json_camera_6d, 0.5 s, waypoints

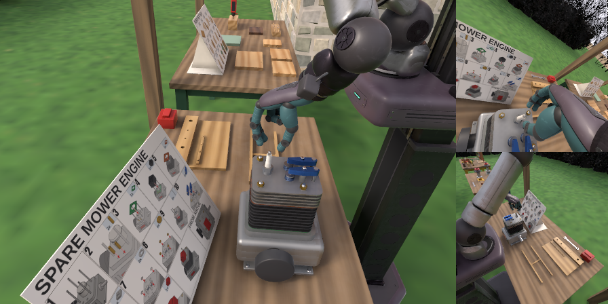R 86 -21 599, -3 81 59, -79 -38 48, 28, tips 15 25 124, 24 68 126, 6 68 125, -10 40 66, -22 39 59. Base. Camera 628, 3 -81 -59
{"arm": {"position": [0.086, -0.021, 0.599], "rotation": [-0.608, 0.452, -0.653, -0.793, -0.376, 0.479], "gripper": 0.028, "thumb": [0.015, 0.025, 0.124], "index": [0.024, 0.068, 0.126], "middle": [0.006, 0.068, 0.125], "ring": [-0.010, 0.040, 0.066], "little": [-0.022, 0.039, 0.059]}, "base": [0.000, 0.000, 0.000]}

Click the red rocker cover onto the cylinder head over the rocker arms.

{"arm": {"position": [0.087, -0.021, 0.599], "rotation": [-0.608, 0.452, -0.653, -0.793, -0.376, 0.478], "gripper": 0.092, "thumb": [0.015, -0.011, 0.123], "index": [0.021, 0.104, 0.124], "middle": [0.004, 0.100, 0.126], "ring": [-0.013, 0.078, 0.122], "little": [-0.024, 0.063, 0.106]}, "base": [-0.001, 0.000, 0.000]}
